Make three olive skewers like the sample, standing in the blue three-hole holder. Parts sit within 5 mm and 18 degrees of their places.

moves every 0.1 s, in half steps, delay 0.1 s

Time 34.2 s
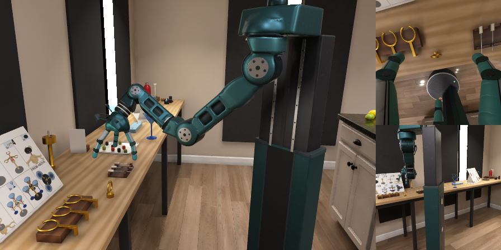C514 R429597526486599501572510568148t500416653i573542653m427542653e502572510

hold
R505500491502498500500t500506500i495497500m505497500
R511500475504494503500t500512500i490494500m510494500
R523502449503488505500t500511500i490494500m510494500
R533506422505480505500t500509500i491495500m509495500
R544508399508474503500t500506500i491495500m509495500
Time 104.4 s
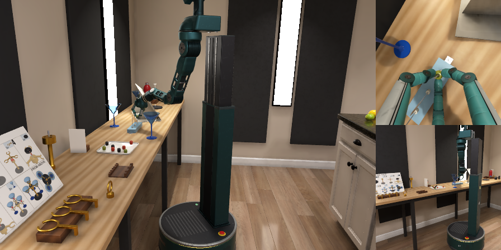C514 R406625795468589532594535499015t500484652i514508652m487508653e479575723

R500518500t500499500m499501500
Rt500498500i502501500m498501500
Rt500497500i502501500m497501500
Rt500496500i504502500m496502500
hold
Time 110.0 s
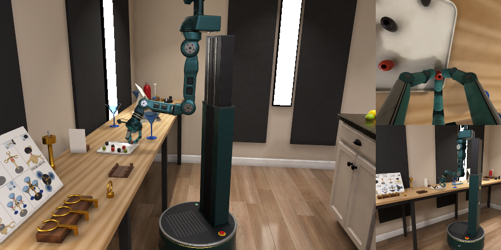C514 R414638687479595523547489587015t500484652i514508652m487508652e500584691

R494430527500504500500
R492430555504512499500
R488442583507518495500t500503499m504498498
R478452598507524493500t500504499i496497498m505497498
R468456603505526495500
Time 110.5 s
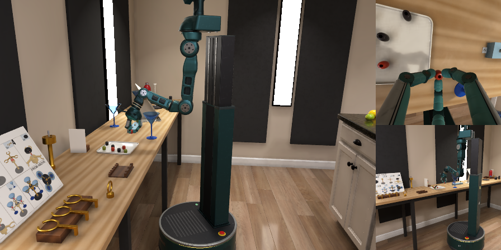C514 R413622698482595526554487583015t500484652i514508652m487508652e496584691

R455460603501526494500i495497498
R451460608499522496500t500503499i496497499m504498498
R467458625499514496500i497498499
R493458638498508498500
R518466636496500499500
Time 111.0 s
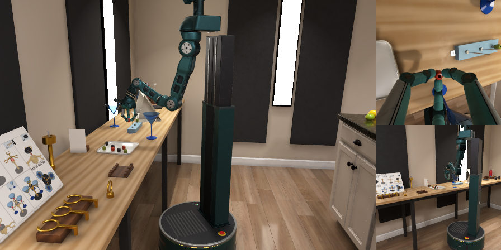C514 R403610731493595529569484571015t500484652i514508652m487508652e474579704

R531476625496494501500
R524480618499494506500
R506478618501498508500
R493478620501504508500
R489480622501506506500
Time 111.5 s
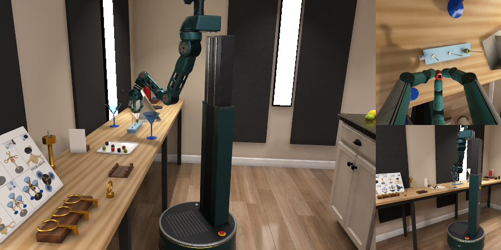C514 R408604760489596527567488573015t500484652i514508652m487508652e471574718

R488486619501510504500
R488490613502512502500
R493504592502510500500i496497498
R495520566502506498500t500504498i495496497m505497497
R497530536502504500500i495496497
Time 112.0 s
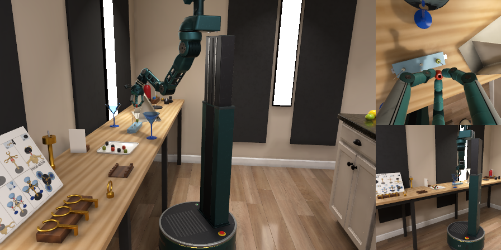C514 R406602792488595528574490567015t500484652i514508652m487508652e465560738

R498530516
R500520502t500503498i497497498m504498498
Rt500503499i497497499m503498499
R500500498500500500500i497497499
hold
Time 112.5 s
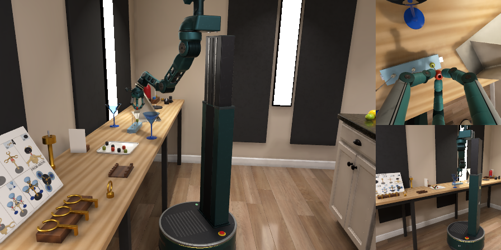C514 R406607795488595529575489566015t500484652i514508652m487508652e465560739

R500502500i497497498
R498510500
R498520500
R498526498
R500534498
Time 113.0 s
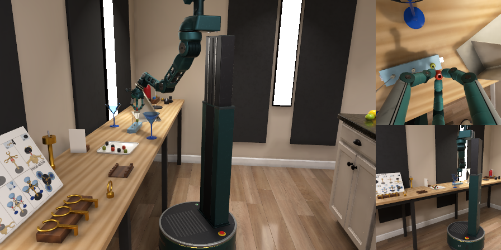C514 R405609795488595528575489566015t500484652i514508652m487508652e465560739

R500548500
R502560500t500502499i498498499m503499499
R502556500t500501500i499499500m501500500
R500542500t500499500i501500500m499500500
R500520500t500499500i501501500m499501500
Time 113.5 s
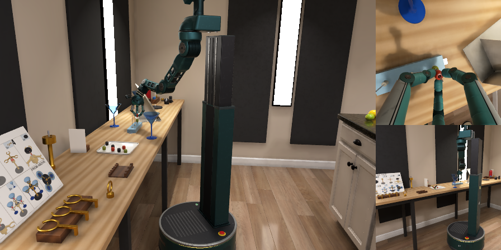C514 R405622795489595528575489566016t500484652i515508652m486508653e465560738

Rt500498500i502501500m498501500
R500500498t500497500i502501500m498501500
Rt500496500i503502500m496502500
hold
Rt500498500
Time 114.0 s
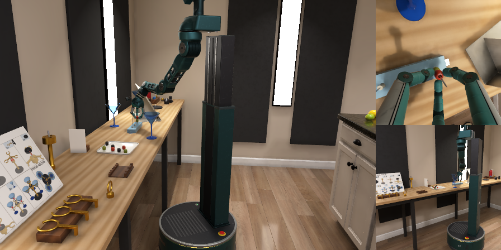C514 R405625795488595528575489566022t500481653i517510652m484509653e465560738

R500490500
R500474500
R500448500
R500418500
R500410488500498500500t500499500m499500500
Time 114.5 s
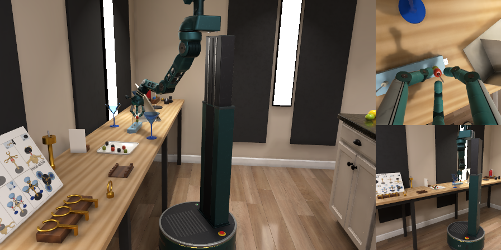C514 R405619795488595528575490566026t500479653i519511653m481511653e465561738

R498426469500496502500
R494456439497492504500
R491488406493488505500
R490510382491484505500
R489520373493482507500
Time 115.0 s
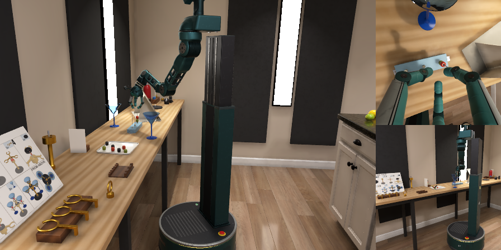C514 R404604780483595525570494571028t500478653i519511653m481511653e468568728

R489520373493482507500
R490522371493484507500
R487524373493484507500
R485526373493482509500
R483528373493482509500
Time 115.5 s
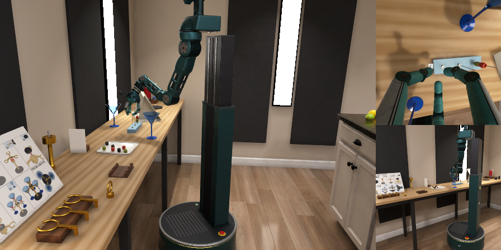C514 R400610746474595516558502581028t500478653i519511653m481511653e475578711

R485528373493484507500
R488526371493484507500
R491524374493484509500
R493524374493484509500
R493526374491484507500
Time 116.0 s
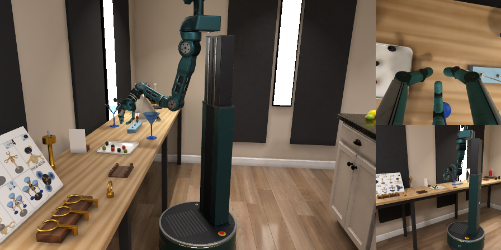C514 R396616715466594508546510588028t500478653i519511653m481511653e482582700

R491528374491482507500
R489530375491482507500
R490530380491484505500
R492526386494484503500
R493522406494486503500
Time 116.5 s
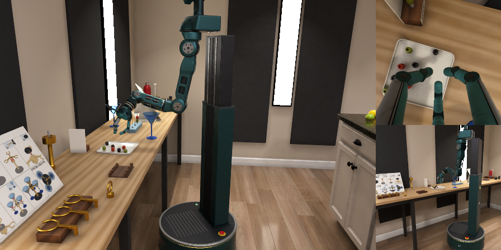C514 R393624682461592496532518593028t500478653i519511653m481511653e487583693

R493516434495492503500
R495510465497496504500
R498502488
R500500498
hold
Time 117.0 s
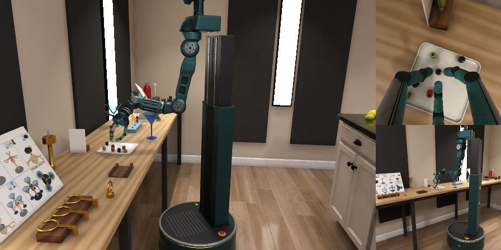C514 R392627666459591491525521595028t500478653i519511653m481511653e486583690

hold
hold
R498512500
R498526502
R498538502
R498542502498502500500t500502500i498499500m502499500
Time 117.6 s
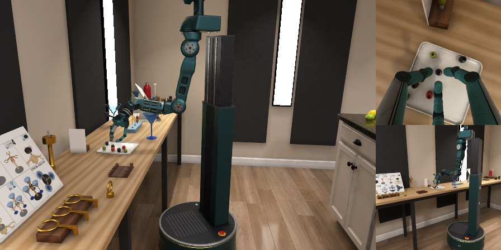C514 R392630667459591491525521595028t500478653i519511653m481511653e486583691

R500536500t500504499i496497498m505497498
R500526500t500503500i498499500m502499500
R500514498t500505500i496498500m504497500
R500506500
R500504500t500505500i496498500m504498500
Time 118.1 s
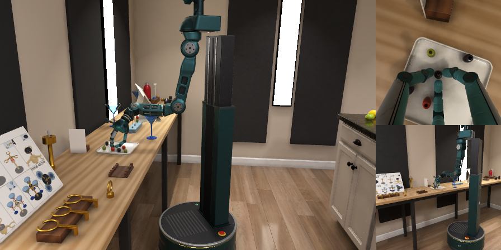C514 R391638667459591490526522594021t500482652i516509652m484509652e485583691

Rt500505500i496498500m505497500
Rt500500499i501500500m502499500
Rt500503498i496498498m504498498
Rt500504497i494497496m506497496
R500502500t500504499i495497498m503498498
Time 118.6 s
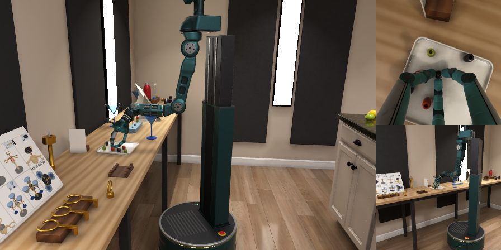C514 R392638667459591490526522594014t500485652i514508652m487507653e485583691

R500498500t500503499i496498498
R500486500
R500468502m503498498
R500446512500502502500
R502430531497506504500
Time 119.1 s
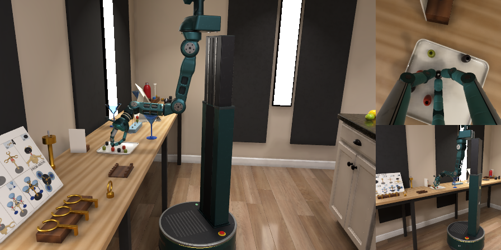C514 R391634667459591490526522594013t500485652i513508652m487507652e486583691

R505432563498514502500
R509444594500522498500
R513456613503528496500t500504498i496497498m504498498
R512460619503530496500i495497498
R511464623502530498500
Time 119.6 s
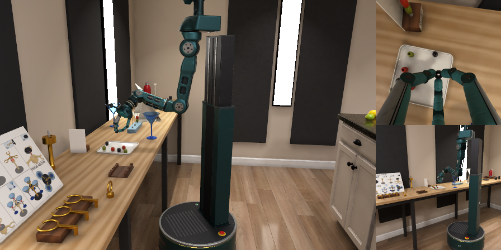C514 R394618692458591498544522587013t500485652i513508652m487507652e489583694

R511466625502530498500m505497498
R511468623502530498500
R511468623502530498500
R511470625502530500500
R511472627502530500500
